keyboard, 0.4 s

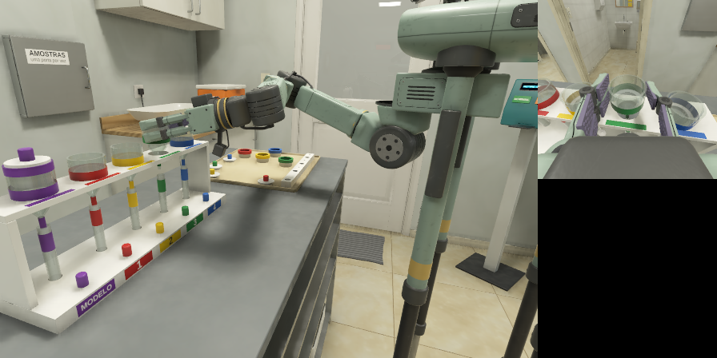R -239 117 685, -95 23 19, 20 0 98, 57. Base. Camera 343, 1 32 95, 100 -2 0

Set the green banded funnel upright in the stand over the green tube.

> f3 x7
